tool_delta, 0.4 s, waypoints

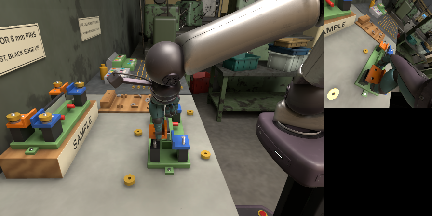R -7 294 472, 1 100 0, -2 0 100, 53, tips 15 12 124, 24 80 126, 6 80 125, -10 43 56, -22 42 51. Base. Camera 408, 0 44 90, 100 -1 0

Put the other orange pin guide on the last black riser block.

R500500504500500500485t502524496i499487498m500490498r500500500l500500500 B500500500
